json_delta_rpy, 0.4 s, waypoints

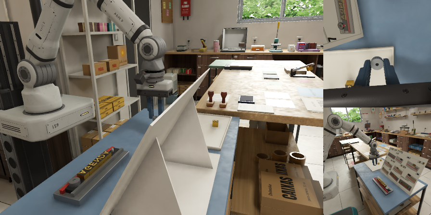R 587 49 93, 1 1 -100, -100 -10 -1, 24. Base. Camera 956 -589 364, -45 83 -31, 88 47 -3

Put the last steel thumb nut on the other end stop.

{"arm": {"position": {"x": -42.8, "y": -134.1, "z": -11.1}, "rotation": {"roll": -0.6, "pitch": 0.0, "yaw": 19.8}, "grip": 0.00}, "base": {"forward": -0.1, "left": 0.0, "turn_left": 0.0}}
